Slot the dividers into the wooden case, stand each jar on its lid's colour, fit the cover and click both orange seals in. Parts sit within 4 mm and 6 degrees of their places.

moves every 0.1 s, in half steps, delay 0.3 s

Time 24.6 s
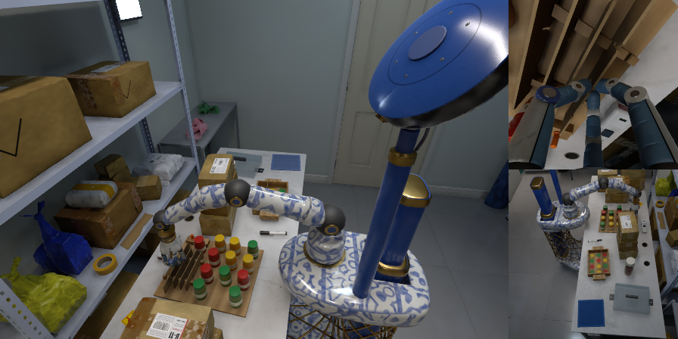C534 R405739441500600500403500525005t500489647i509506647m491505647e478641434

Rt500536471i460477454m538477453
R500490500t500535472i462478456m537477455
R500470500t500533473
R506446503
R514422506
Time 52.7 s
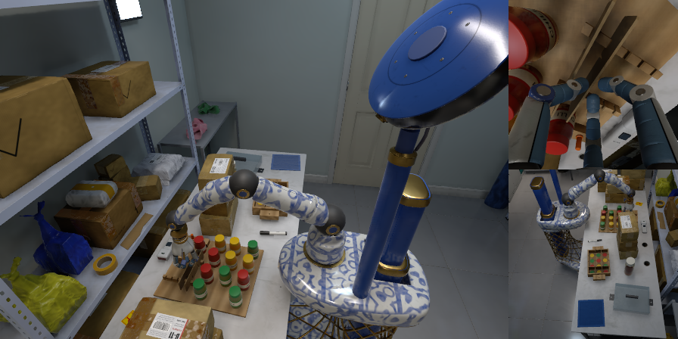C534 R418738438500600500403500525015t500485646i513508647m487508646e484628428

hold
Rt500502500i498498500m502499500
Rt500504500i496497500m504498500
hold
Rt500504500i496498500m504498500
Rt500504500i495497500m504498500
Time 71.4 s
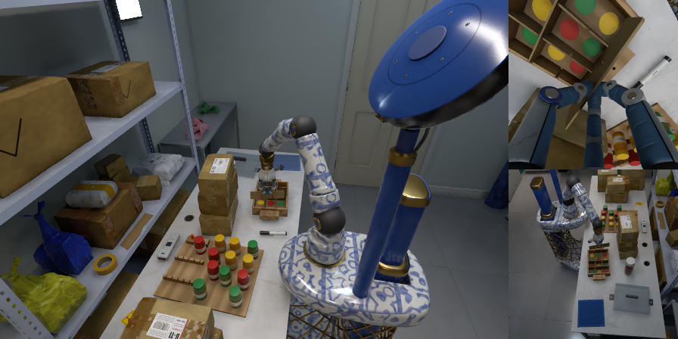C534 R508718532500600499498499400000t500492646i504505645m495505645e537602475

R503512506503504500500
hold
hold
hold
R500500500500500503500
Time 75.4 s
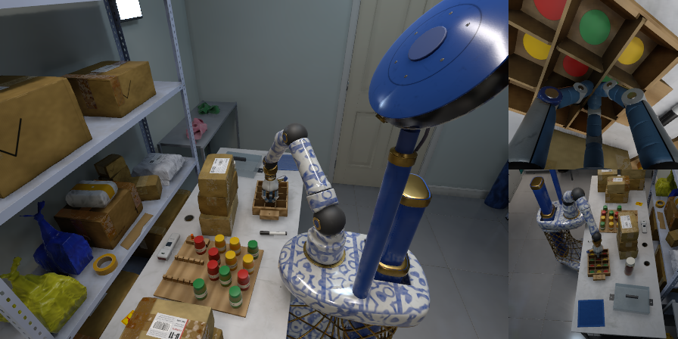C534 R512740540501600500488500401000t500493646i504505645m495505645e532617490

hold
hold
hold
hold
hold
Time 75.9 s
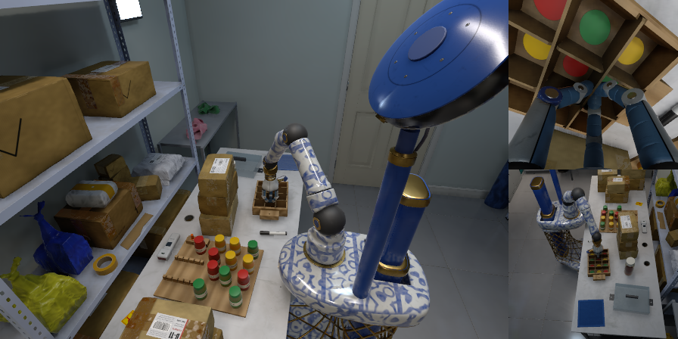C534 R512740540501600500488500401000t500493646i504505645m495505645e532617490

Rt500531475i465478461m535478461
Rt500516491i481488486m519488486
Rt500499500i499500500m501500500
Ri501500500m499500500
Rt500499499i501501499m499501499
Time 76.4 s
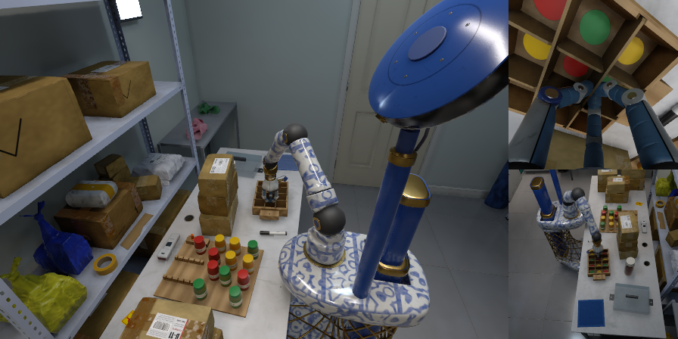C534 R512740540501600500488500401000t500493646i504505645m495505645e532617490

Rt500499499i501501499m499501499
Rt500497499i502501499m498501499
Rt500490500i509504500m492503500
Rt500490501i509503501m491503501
Rt500494501i508503501m490504502
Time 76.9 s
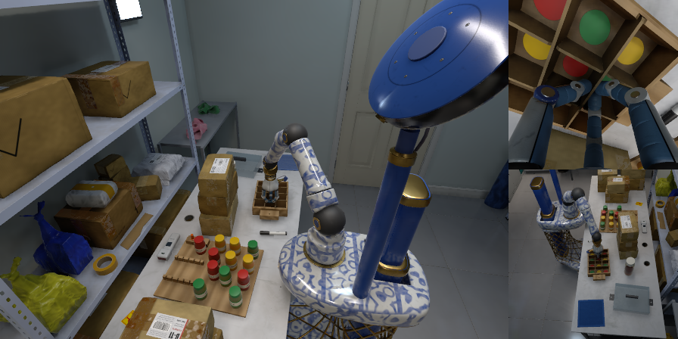C534 R512740540501600500488500401005t500489646i507507646m492507645e532617490

Ri507502502m491503503
R500492500i508502502m490503503
R499482499i509502502m489503503
R499470499i507501502m491502503
R500460500i501500500m496501501
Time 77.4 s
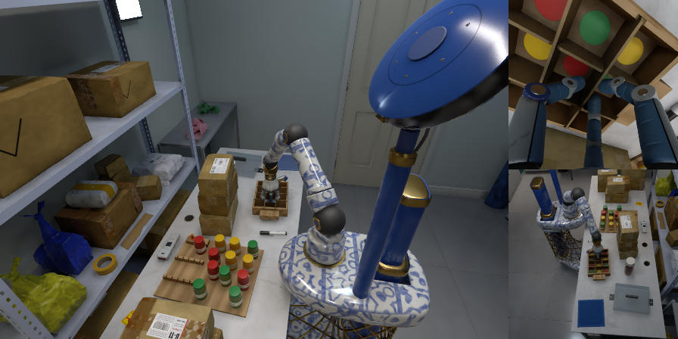C534 R512740540500600499488500401018t500480646i513509645m487509645e533617490

R501468501i498500500m502499500
R500488500m505499499
hold
Ri499499500
hold
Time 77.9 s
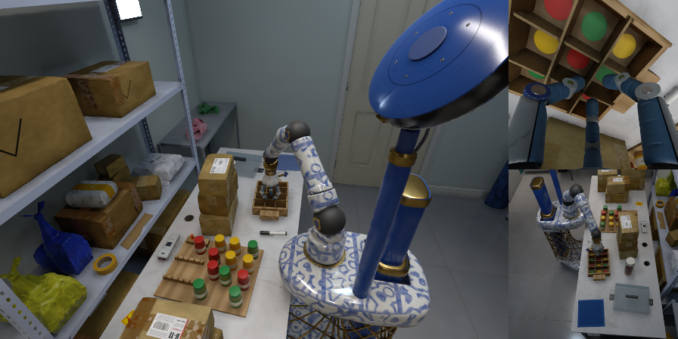C534 R512732540500600500488500401028t500480647i519511647m479511648e534613487

hold
R500480500t500496500i504502500m497502500
R500460497t500490500i509505500m492505500
R496446484500508500500t500485500i513508500m487507500
R487442467499516501500t500488500m489506500
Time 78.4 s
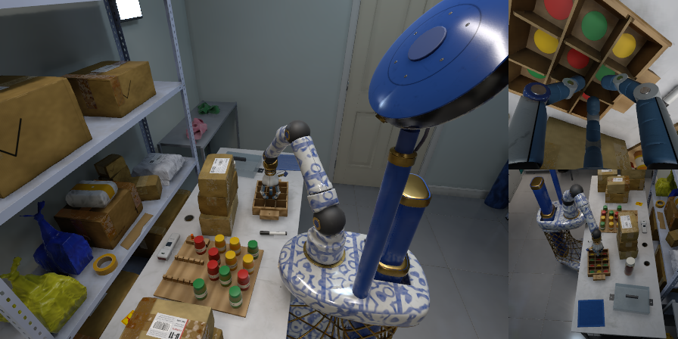C534 R512732540501600499488500401025t500480647i518510647m482510647e534612486

R475448443499522501500
R465458422499526499500
R462470411499528499500
R462480408500528500500
R461486406499528501500
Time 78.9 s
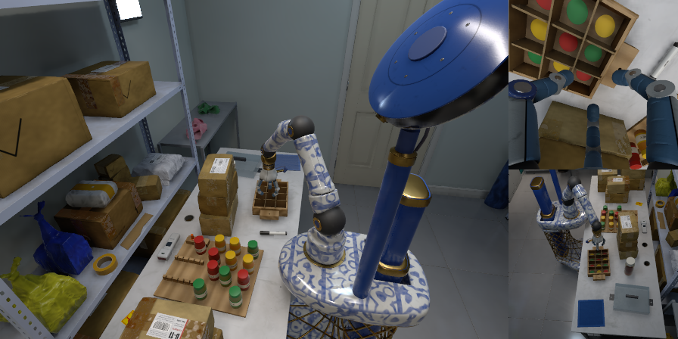C534 R508718530500600500475500403055t500464647i531518647m469518647e535603476

R458490406497530500500
R458492406497530500500
R458494406500528500500
R455496406500528500500
R451496411497528500500
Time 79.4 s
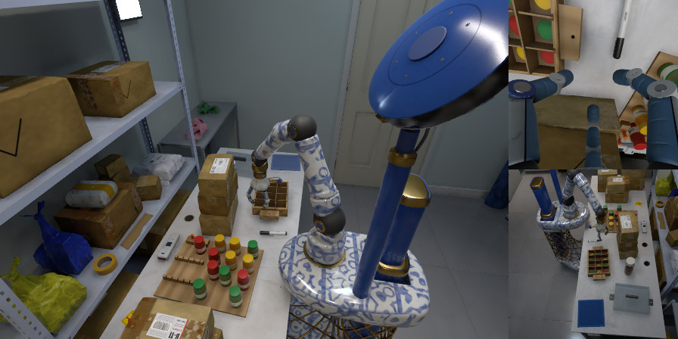C534 R497713504500600500449500414056t500464647i531518647m469518647e533595459

R444496415497528500500
R440498419499528501500
R428498427499528501500
R417500442497530500500
R408502456497530500500
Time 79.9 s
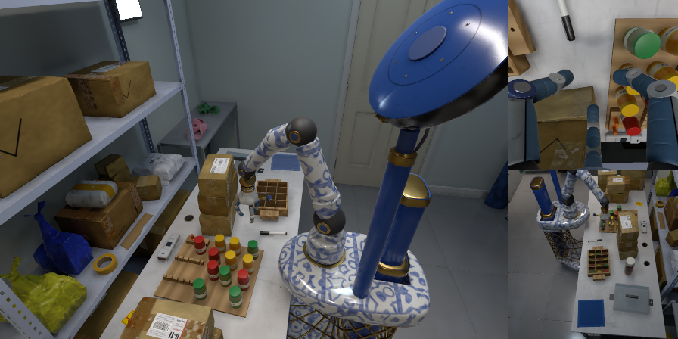C534 R483712480500600500428500431056t500464647i531518647m469518647e531592448

R404502468499528501500
R401504482500528503500
R400506492501528501500
R400512498500528500500
R401518499500528503500e428554495
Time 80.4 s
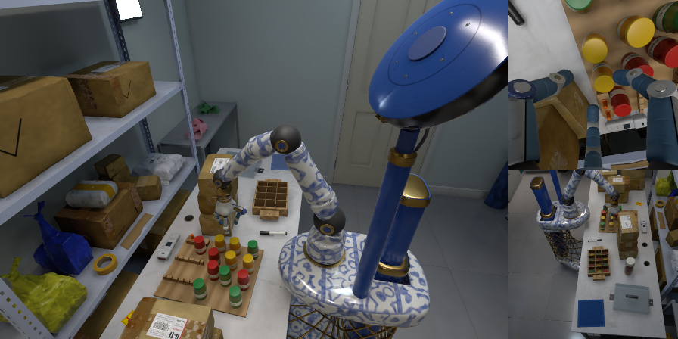C534 R459712467501600500412500453056t500464647i531518647m469518647e518596444

R409528502500528503500
R424534502500524503500
R448536504500518503500
R470534504500512503500
R489520503501506501500
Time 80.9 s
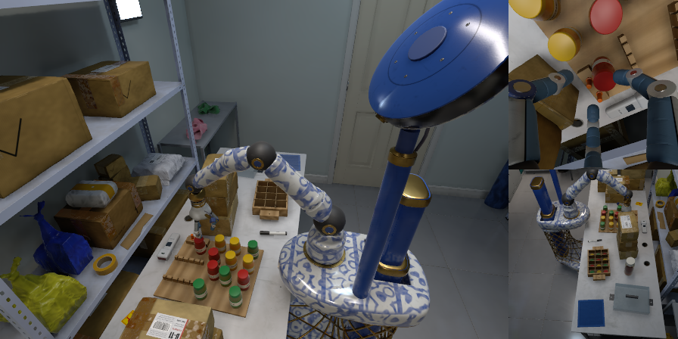C534 R432718466501600500402501478056t500464647i531518647m469518647e499610443

R497506503501502501500
hold
hold
R500512500
R501524499
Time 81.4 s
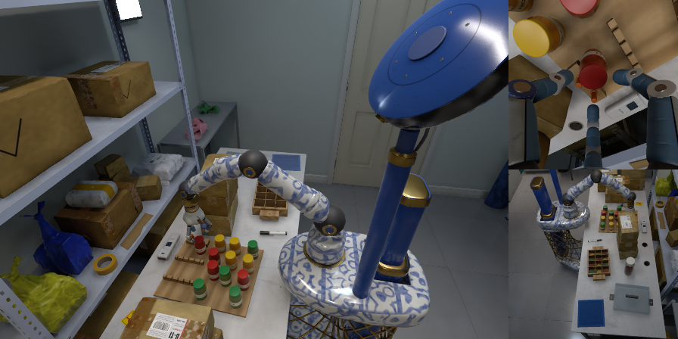C534 R427723466500600500401500486056t500464647i531518647m469518647e492618443

R501530499
R501530501
R501524501
R500516500
hold
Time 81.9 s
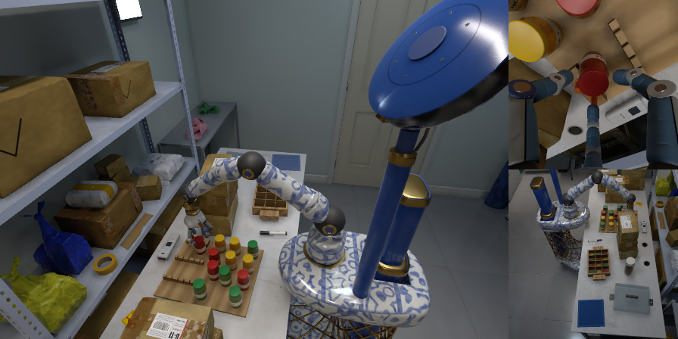C534 R427729466500600500401500486056t500464647i531518647m469518647e491620444

hold
hold
R500500500t500506500i495497500m506497500
Rt500511500i490494500m511494500
Rt500512500i489494500m511494500
Rt500503500i496498499m504498499
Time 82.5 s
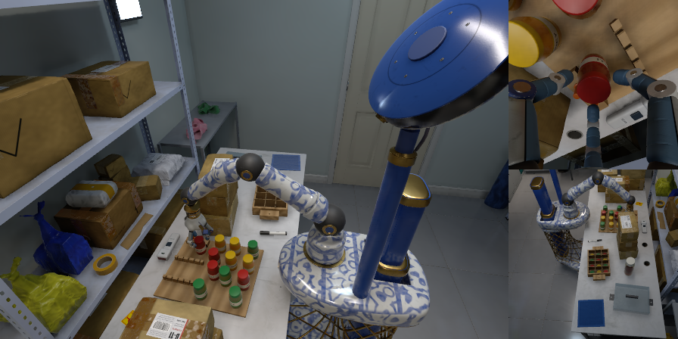C534 R427732466500600500401500486056t500464647i531518647m469518647e489622444

Rt500506497i491495496m510494495
Rt500512494i483490491m517490491
Rt500516493i480488489m521488489
Ri480489490m520489490
R500486500i481489491
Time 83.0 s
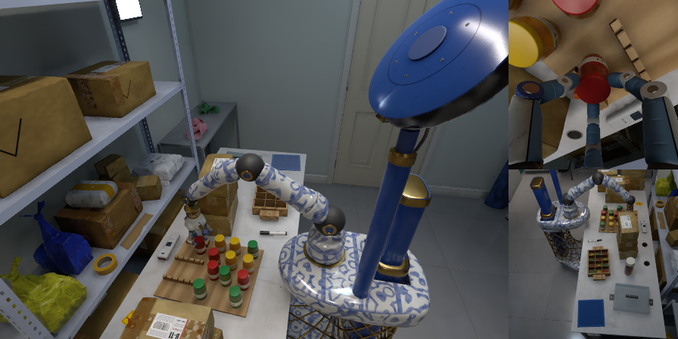C534 R427732466500600500401500486038t500473646i524514647m477514647e489622444

R500468500t500510496i487493494m513492494
R506444497
R514422494
R533412490t500512496i485491494m516491493
R554416489t500514495i483490493m518490492
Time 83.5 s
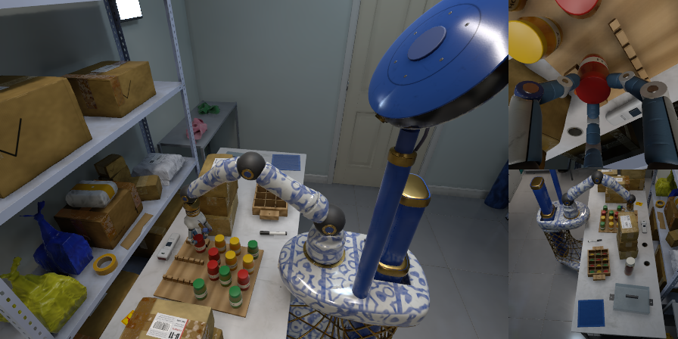C534 R427727466500600500401500486037t500473646i523513646m477513646e490621444

R574432492t500515494i481489491m519489491
R589452496
R600470502
R605482506
R606490513
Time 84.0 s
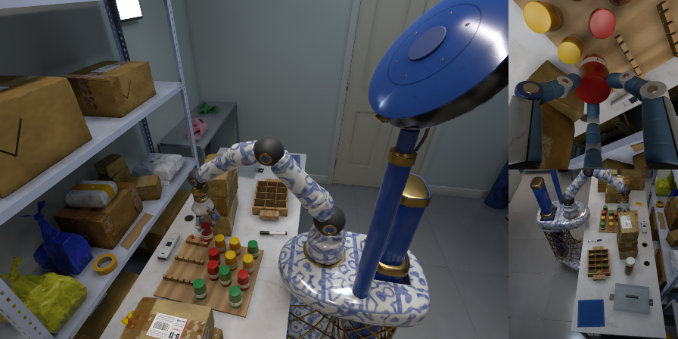C534 R441707464499600500401499486037t500474646i523513646m477513646e505605440

R603496522
R597498536
R589500556
R572500575
R553500588
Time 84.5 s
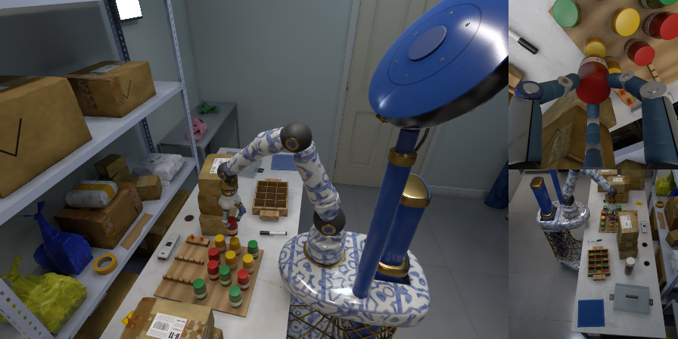C534 R469704467499600500401499486037t500473646i523513646m477513646e526592439

R540500598
R531502602
R526500603
R523500603
R522500602
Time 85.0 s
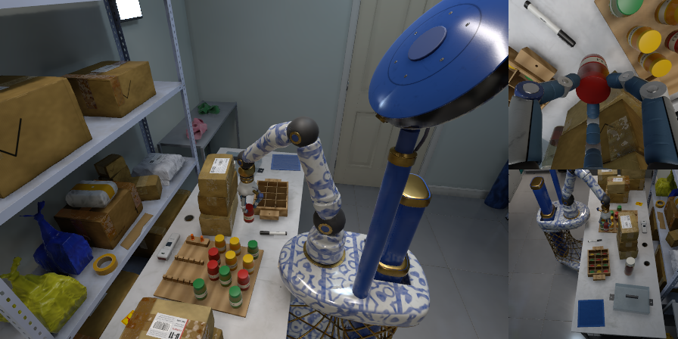C534 R485704490500600499401500486037t500473646i523513646m477513646e532591445

R521500603
R521500603
R521500603
R519500602
R519500602
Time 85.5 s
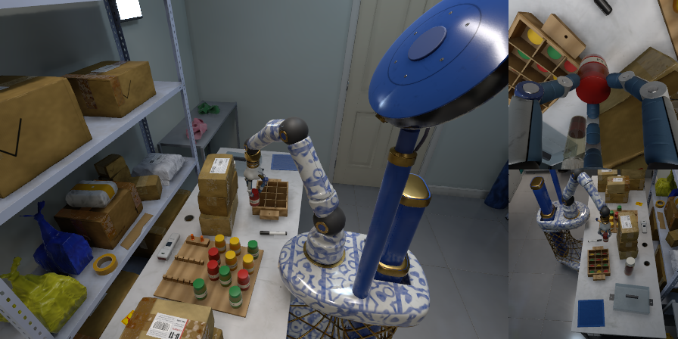C534 R491704519500600499401500486037t500473646i523513646m477513646e526597459

R519502605e487550561
R519504605
R518508601
R518512601
R518520595
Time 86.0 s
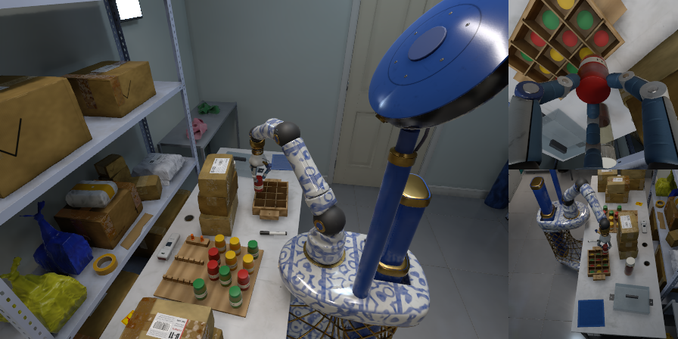C534 R496705548500600499401500486037t500473646i523513646m477513646e523609476

R516528588
R511532568
R507534544
R504526521
R501510507
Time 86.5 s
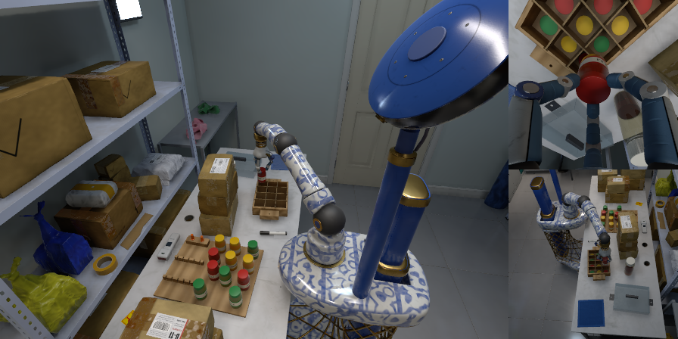C534 R502711573500600499401500486037t500473646i523513646m477513646e524630496

R499500501
hold
hold
R500506500501500499500
R499516501
R499522501
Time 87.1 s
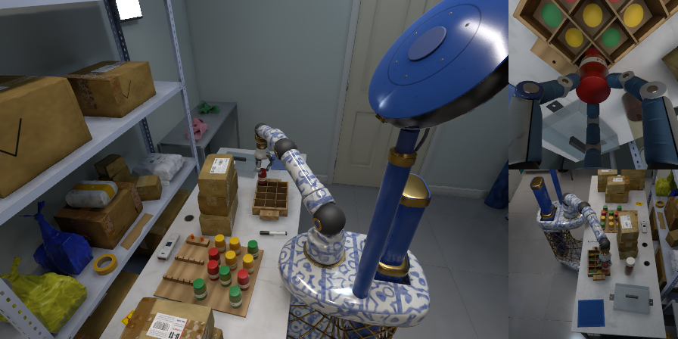C534 R502716578500600500401500486037t500473646i523513646m477513646e525639501

R500526500
R500536500
R500542500
R500540500
R500532500
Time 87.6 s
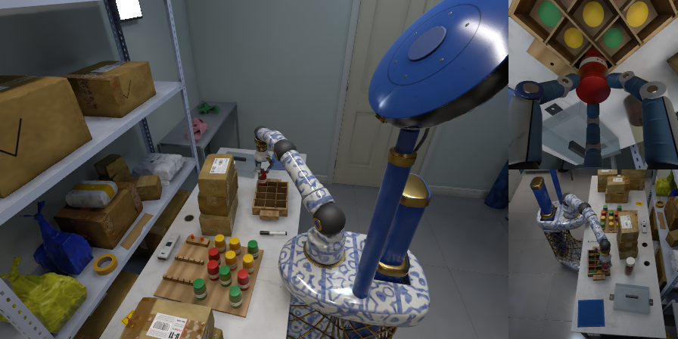C534 R502721578500600500401500486037t500473646i523513646m477513646e525641502

R500522500
R500514500
R500508497
hold
R500500500
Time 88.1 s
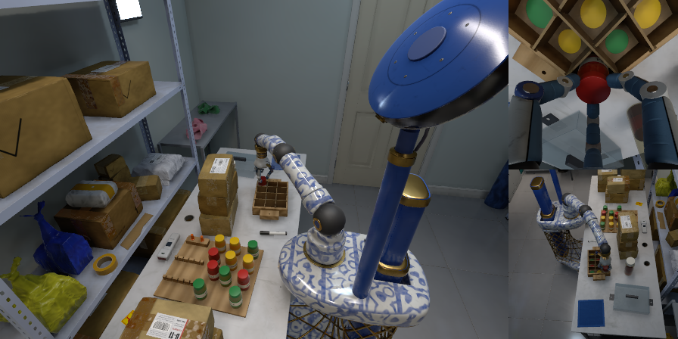C534 R502731578500600500401500486037t500473646i523513646m477513646e524646503

hold
hold
hold
hold
hold
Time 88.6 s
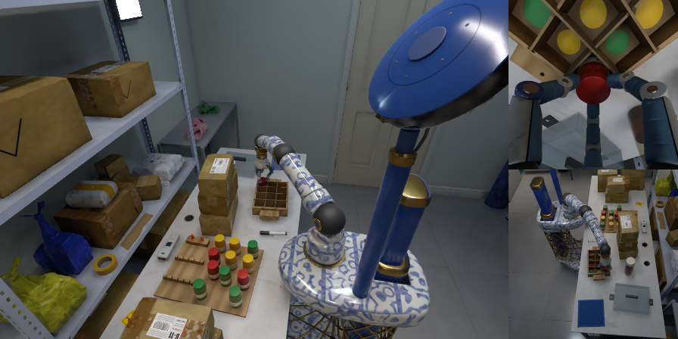C534 R502732578500600500401500486037t500474646i523513646m477513646e524646503

R501504499t500510496i488492495m512492495
Rt500502499i497498499m503498499
Rt500499500i501500500m499500500
Rt500499500i501501500m499501500
R500502500t500498500i502501500m499501500
R500496500t500498500i502501500m499501500
R500478500t500493500i506503500m494504500
R499458496i506503500m494504500
R497446480m495503500
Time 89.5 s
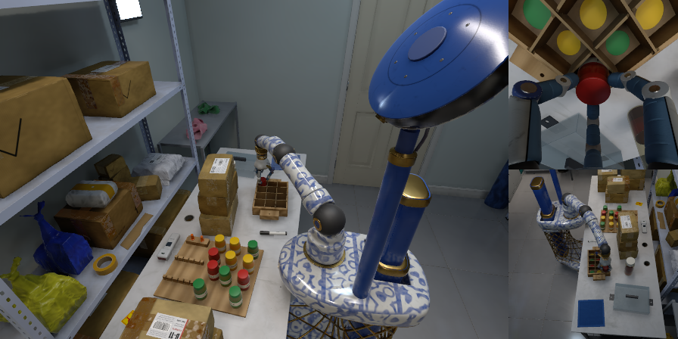C534 R502732578500600500401500486042t500471646i525515646m474515647e524646503

R492442460t500498500
R486450432
R484464409
R484476398
R482484397e485426428
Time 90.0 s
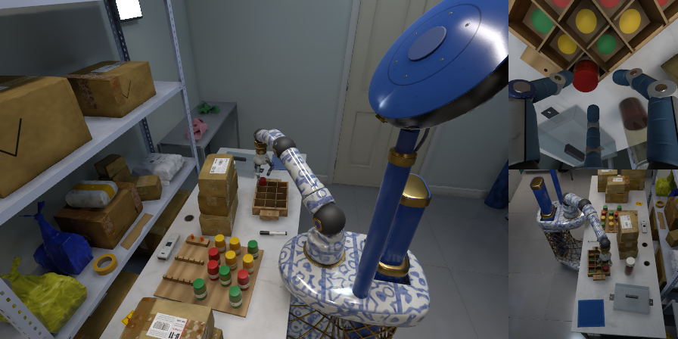C534 R501720572500600501401500486056t500464646i531518646m469518647e523636498

R481492395e488438431
R479496394
R482496394
R481496395
R479498394
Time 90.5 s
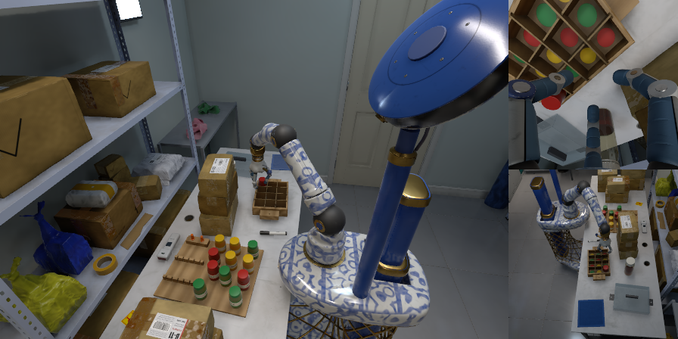C534 R496715544500600501401500486056t500464646i531518646m468518647e520613479

R481498395
R481498395
R478498395
R477498397497502500500
R477498397
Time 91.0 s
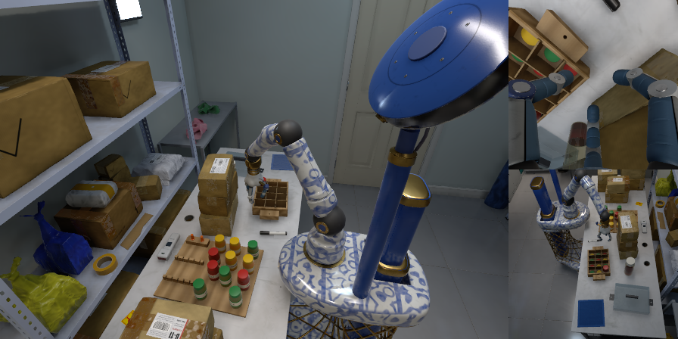C534 R491714514500600501401500486056t500464646i531518646m468518647e522600462

R474500397
R468502397
R460506402
R452512409
R444524423
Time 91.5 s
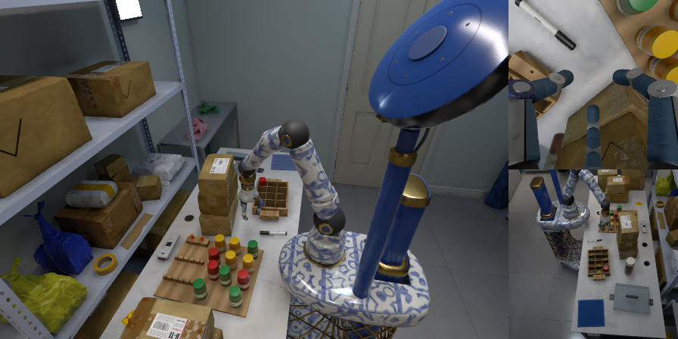C534 R484714485500600501401500487056t500464646i531518646m468518647e525594447

R440532442
R454534464
R473532479
R489520491
hold
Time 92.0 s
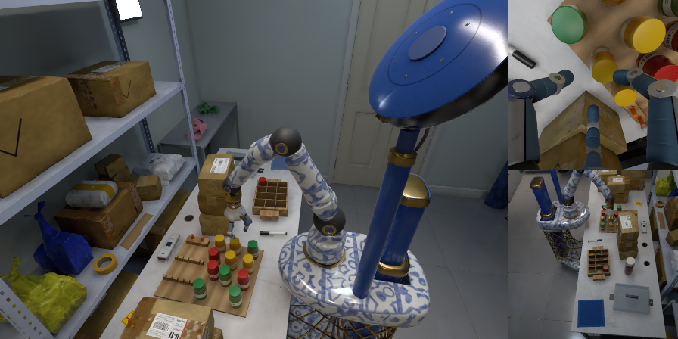C534 R470720465501600501401501487056t500464646i531518646m468518647e518596440

hold
hold
R500510500
R501522499
R501530499
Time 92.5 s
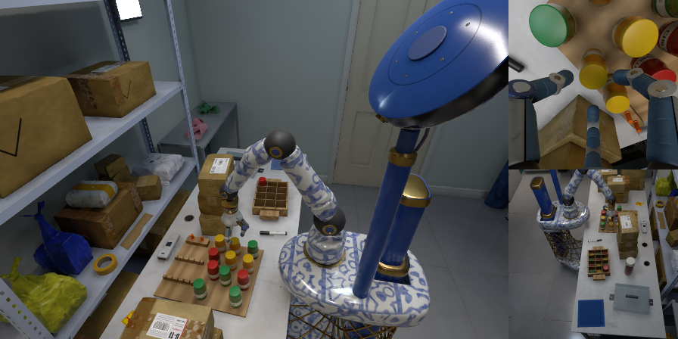C534 R467724463500600500401500487056t500464646i531518646m468518647e513598440

R501530499
R500524500
R500516500
hold
hold
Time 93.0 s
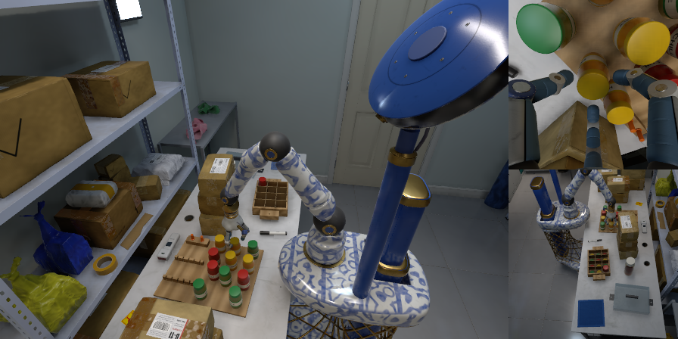C534 R467730463501600500401501487056t500464646i531518646m468518647e510601441

hold
Rt500504500i496498500m505497500
Rt500510500i491495500m510494500
Rt500511500i490494500m510494500
Ri493496500m506496500
R500500500t500503499i495497498m506496498
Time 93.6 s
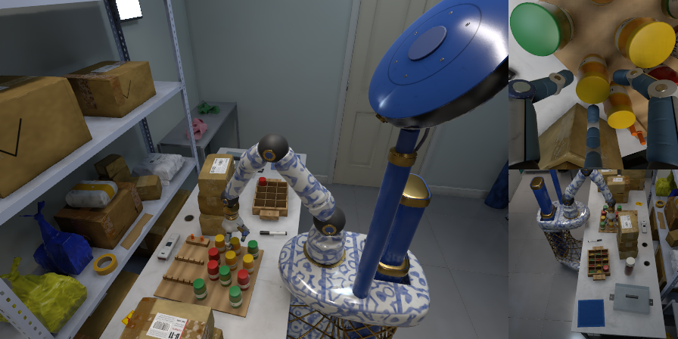C534 R467732463500600500401500487055t500465646i531518646m469518647e508602441

Rt500508497i489494495m513492494
Rt500513495i484491492m518490491
Rt500513494i484491492
R503488500
R501468501i484491492
R508448509t500514494i482490491m519489490
